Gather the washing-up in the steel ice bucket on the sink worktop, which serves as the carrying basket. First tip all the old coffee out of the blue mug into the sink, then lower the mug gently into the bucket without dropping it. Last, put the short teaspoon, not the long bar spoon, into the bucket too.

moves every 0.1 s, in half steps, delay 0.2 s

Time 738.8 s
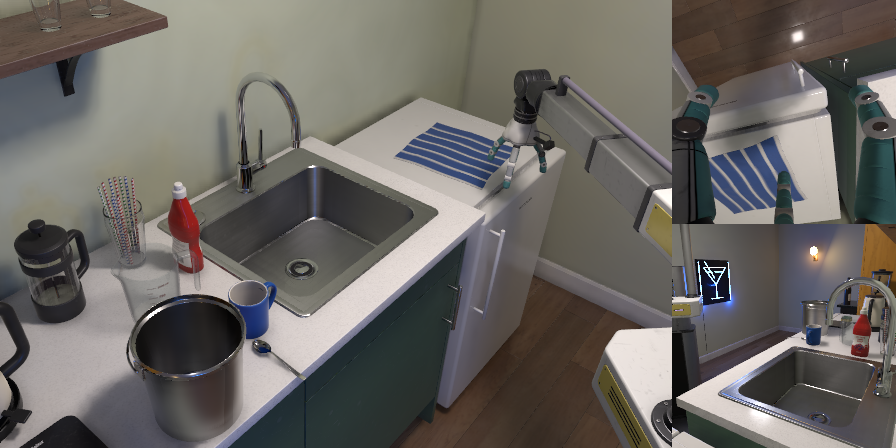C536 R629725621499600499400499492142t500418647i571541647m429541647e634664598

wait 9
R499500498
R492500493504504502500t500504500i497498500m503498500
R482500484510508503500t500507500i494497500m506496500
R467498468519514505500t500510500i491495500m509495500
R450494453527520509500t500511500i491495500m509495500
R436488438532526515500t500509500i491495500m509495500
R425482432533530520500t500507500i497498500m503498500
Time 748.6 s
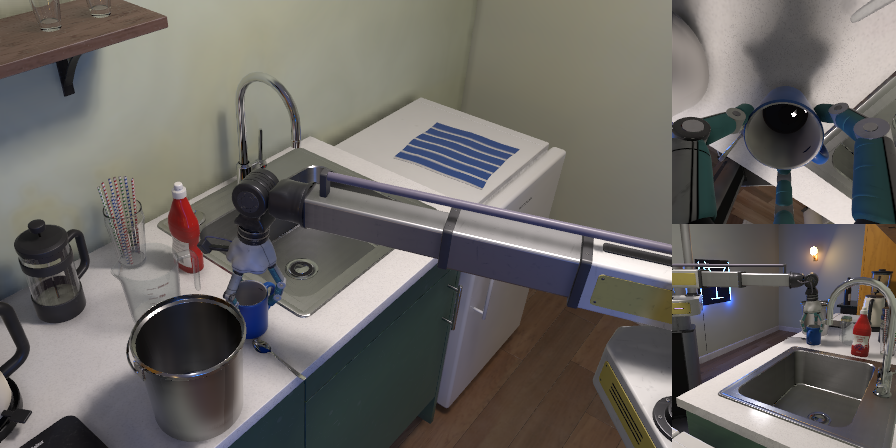C536 R465723488489599496550509586072t500457646i537522646m461523646e495662483

R500472500e502474499
R500458500e500462500
R503454500e502456499
R503460500e503464500
R500478500
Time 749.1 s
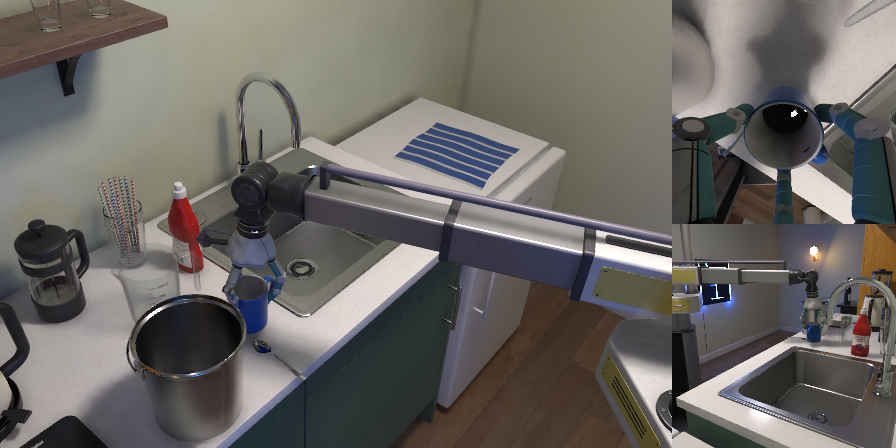C536 R465718488489599496550509586072t500457646i537522646m461523646e495656483

R500494500
hold
hold
hold
R503498508i473482490
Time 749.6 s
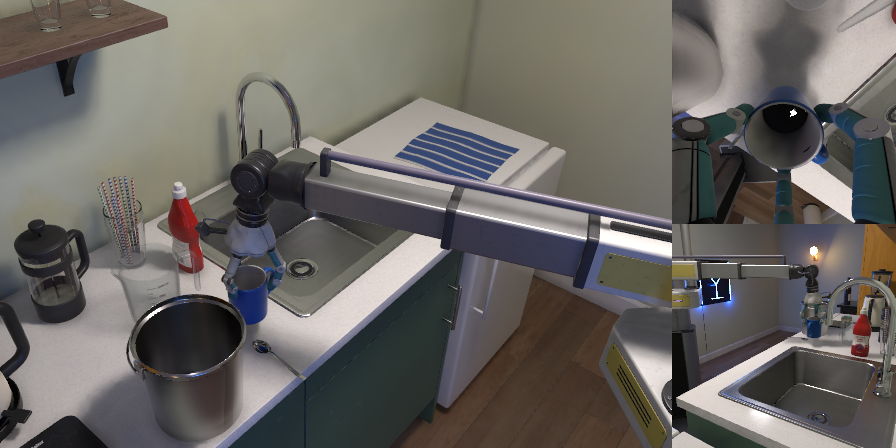C536 R465713488489599496550509586072t500457646i537522646m461523646e495651483

R505498519500498500500
R510498538501496502500
R515500554503496500500
R520500574503494500500
R523500587503494500500
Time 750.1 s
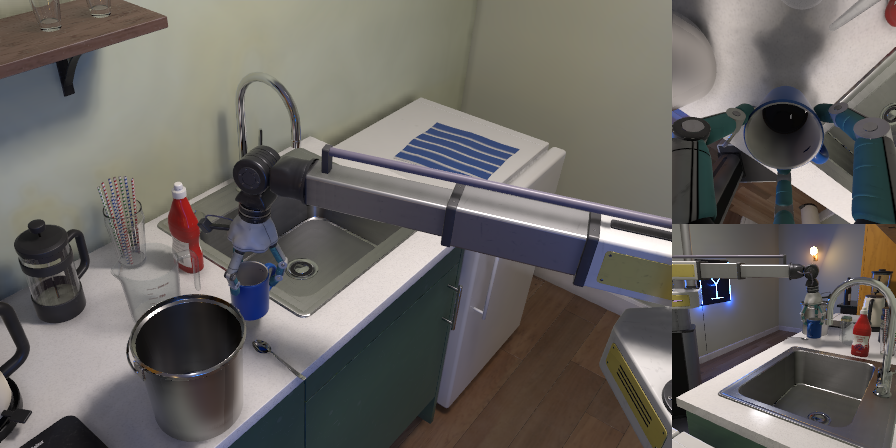C536 R466712494488599496549509587072t500457646i537522646m461523646e497651489

R524500595503492500500
R526500597504490502500
R526498597508488507500
R526494597513488513500
R528490593521486519500
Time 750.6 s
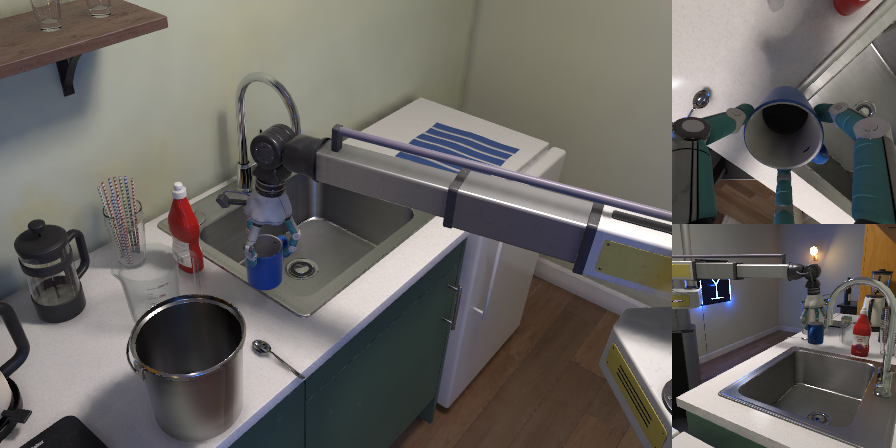C536 R472713519487599498542507591072t500457646i537522646m461523646e503651511

R527484589529484523500
R524478575533484525500
R521470562534486527500
R517464548535486525500i473481490m528482490
R514458537537486524500
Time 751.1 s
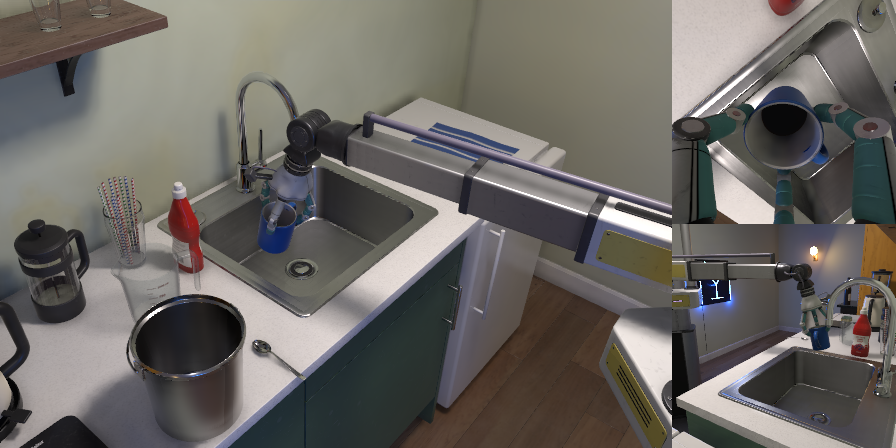C536 R477709542469594514530495595072t500457646i537522646m461523646e517651519

R511456527536488523500
R509454518532488521500
R506462508525490516500
R502474503516494510500
R500486500508498507500
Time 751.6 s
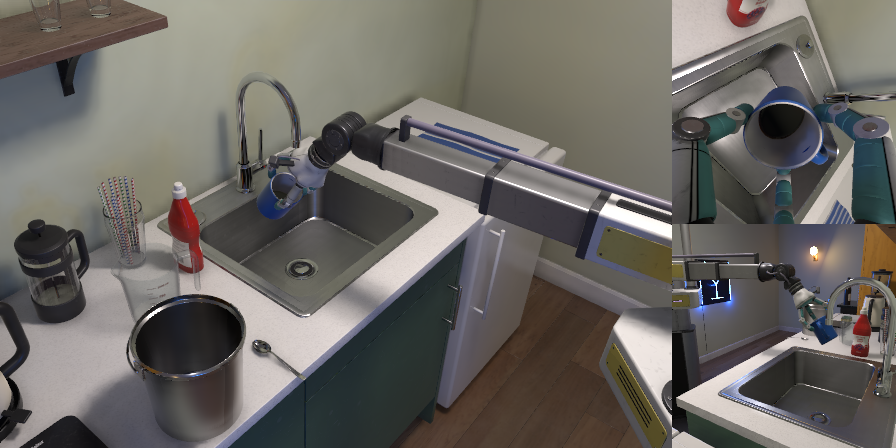C536 R480697552445575538521468593072t500456646i537521646m460522646e535651514

hold
R502496499
hold
R502498499
R502504499i475481490e502506499
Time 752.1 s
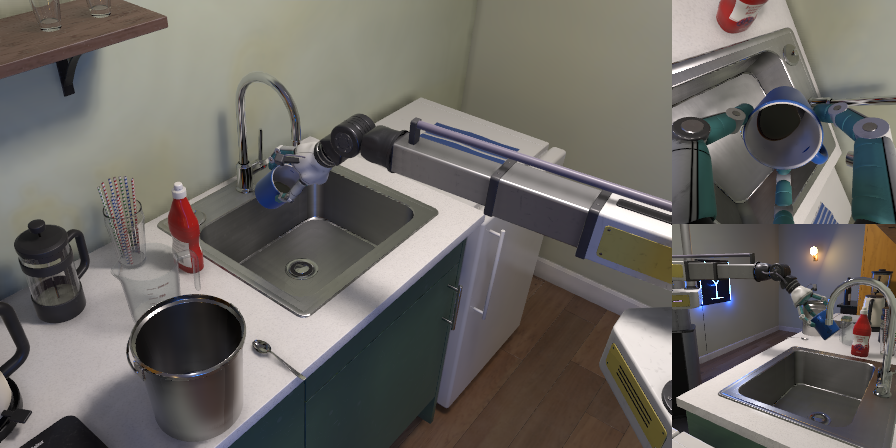C536 R480695553442571541521465591072t500456646i537521646m460522646e536651514

R502512499e502516499
R502524499e502526499
R502534499e502536499
R500542500e500542500
R500550500e497544502
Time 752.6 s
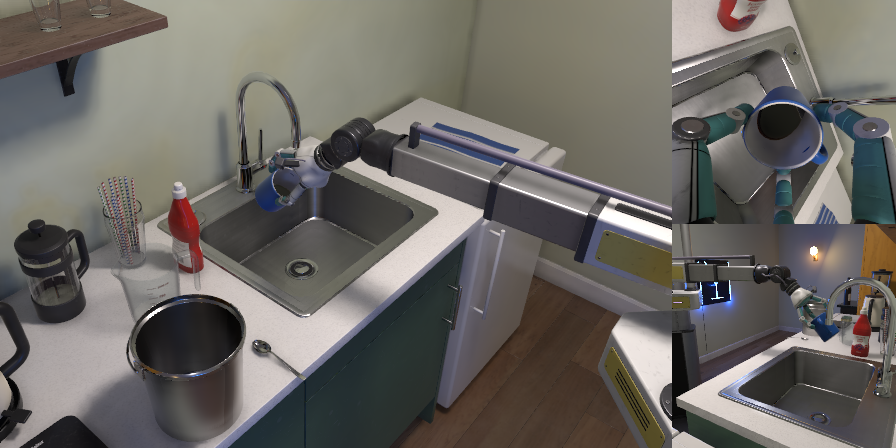C536 R480698553442571541521465591072t500456646i537521646m460522646e536654514

R502554499e497544502
R502552499e498544501
R502548499e500544500
R502548499e500544500
R502548499e500544500
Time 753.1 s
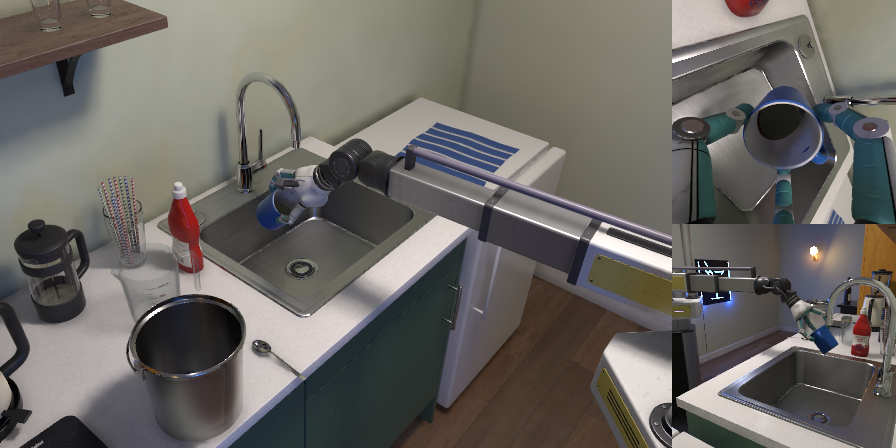C536 R480712553443572540520465592072t500456646i537521646m460522646e536669514

R500548500e500544500
R500548500e500544500
R503546500e502544499
R503548500i475480491e500544500
R502548499e500544500
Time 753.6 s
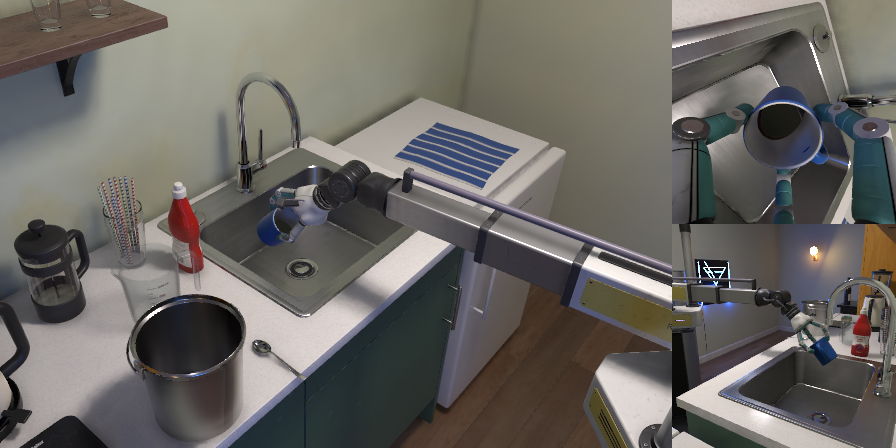C536 R480725553443572540520465592072t500456646i537521646m460522646e536682514

R500550500e499544498
R502546499e500544497
R502548499e502544499
R502548499e500544500
R500548500e500544500
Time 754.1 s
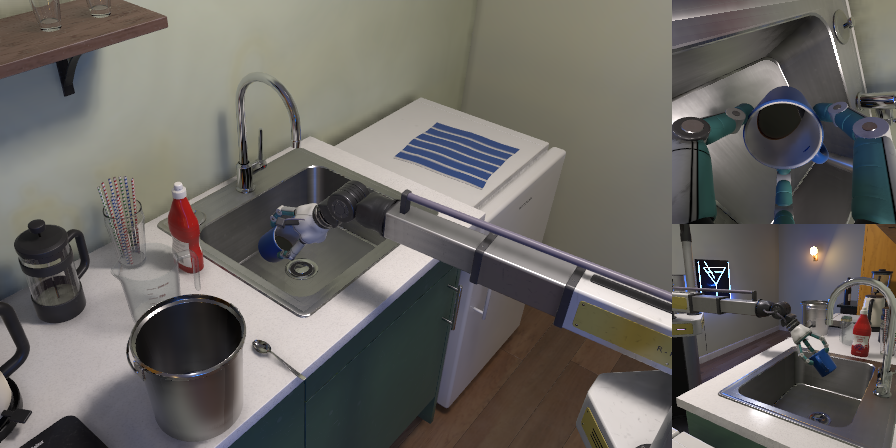C536 R480737553443572540520465592072t500456646i538521646m461522646e536694514

R502546499i474480490m527482491e502544499
R502542499e503544498
R502532499e506540495
R500520500e505526496
Re502510499
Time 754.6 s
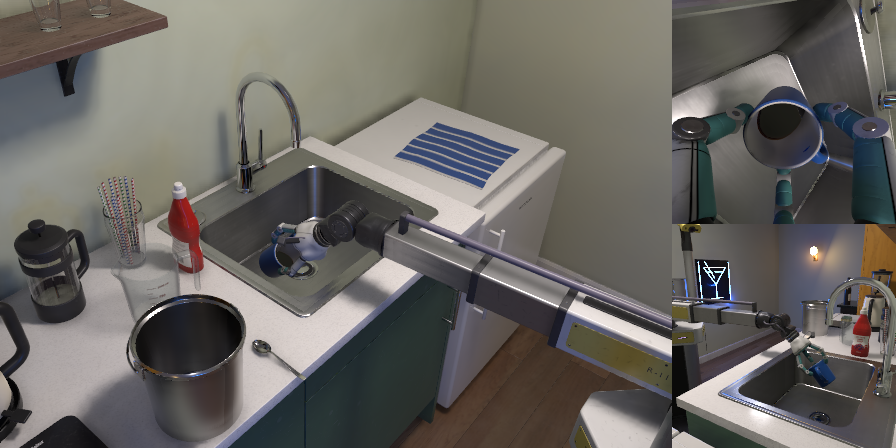C536 R480749553442571540521465591072t500456646i538521646m461522646e536706514

hold
hold
hold
R503488500506500508500
R504474499511500514500
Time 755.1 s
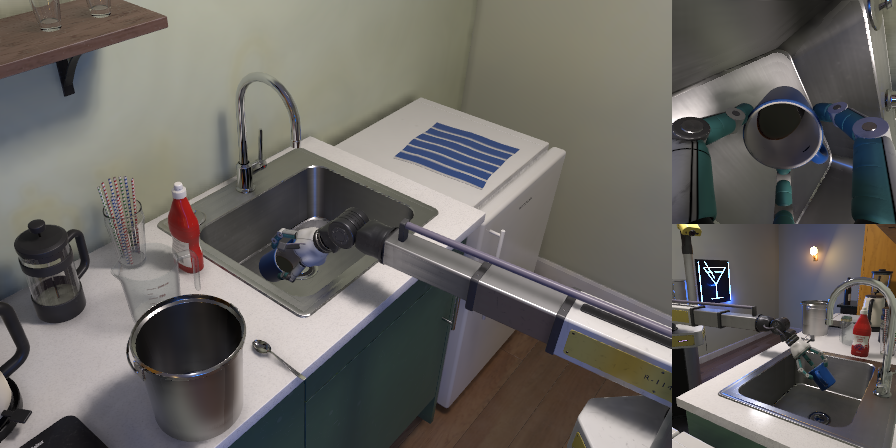C536 R480751553442571541521465591072t500456646i537521646m461522646e536707514

R505460496516500520500
R503448498519500524500
R502448499517500525500
R502450499515500522500
R502452499516500520500
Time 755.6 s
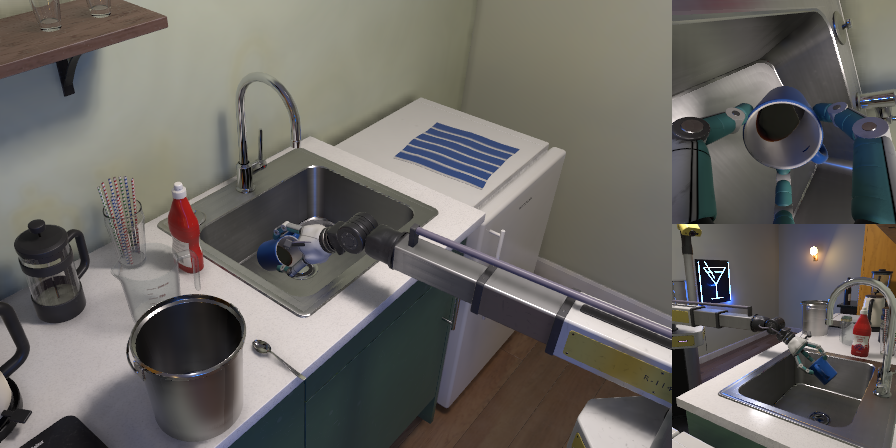C536 R480742553432555548527458587072t500456646i537521646m460522646e543708509

R502452499516500520500
R502452499515500522500
R502452499515500522500
R502450499516500520500
R502448499517500522500
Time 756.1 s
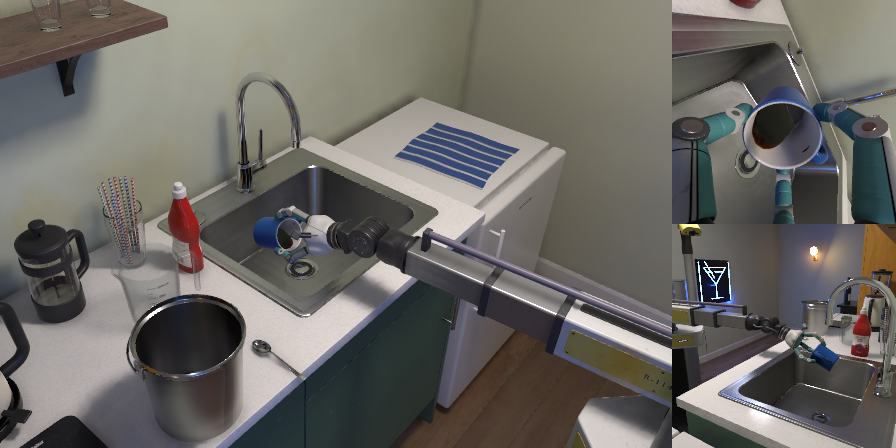C536 R480729553424535554536453581072t500456646i537521646m460522646e548707505

R502448499516500523500i476480490
R502448499515500522500
R502446499516500520500
R502446499516500520500
R500446500515500522500
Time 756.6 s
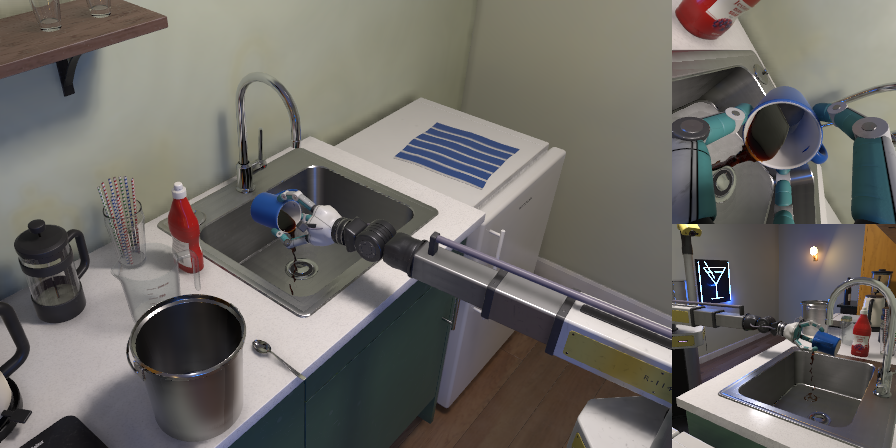C536 R480715553419512558545450574072t500456646i537520646m460522646e550708503

R500446500515500522500
R500440500517500522500
R500434500520500525500
R500428500520500528500
R500428500521500529500
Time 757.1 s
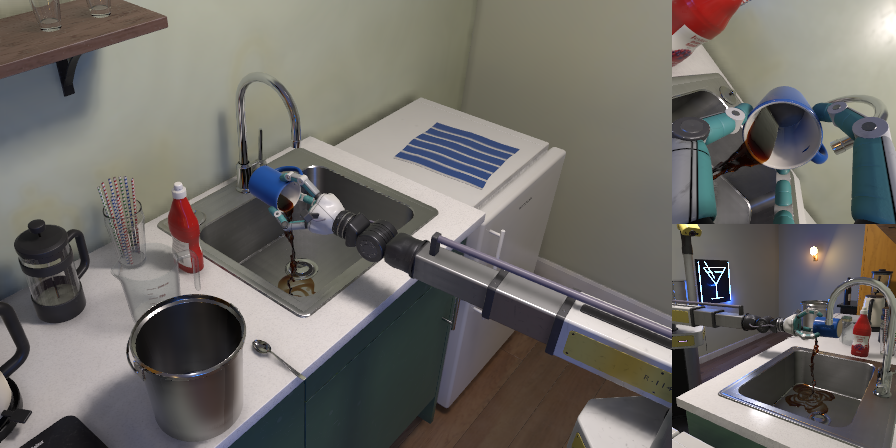C536 R480702553419490557554450568072t500456646i537520646m460522646e550708503

R500440500517500525500
R500456500514500517500
R502476499507500509500
R502490499
hold
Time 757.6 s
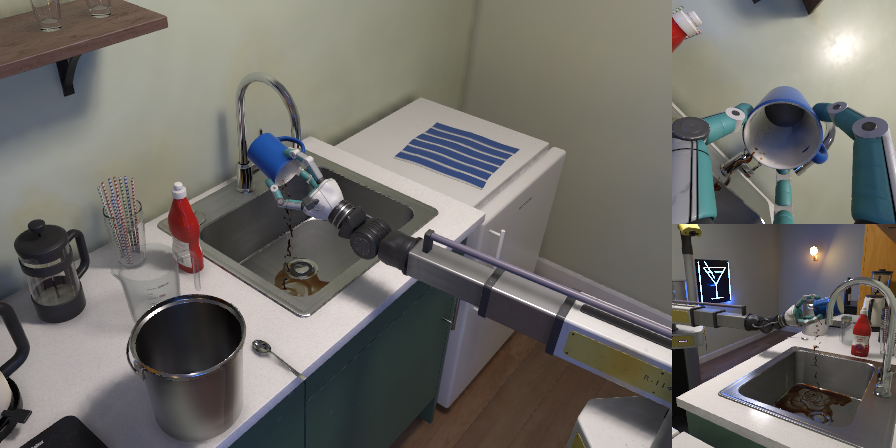C536 R480685553424463554565453560072t500456646i538520646m461522646e547708506

hold
hold
hold
R500516500494500492500
R500538500488500484500
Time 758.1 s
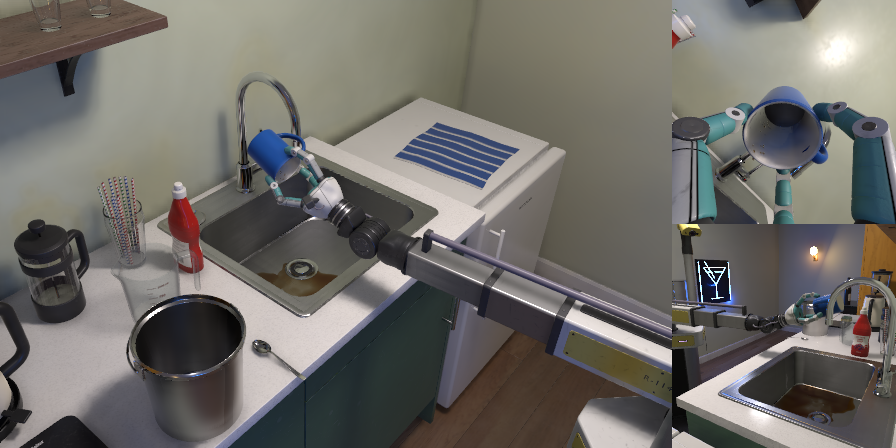C536 R480684553425462554566454560072t500456646i537520646m461522646e547708506

R500560500482500474500
R500580500476500466500
R502590499473500463500
R502594499473500463500
R501594502473500463500
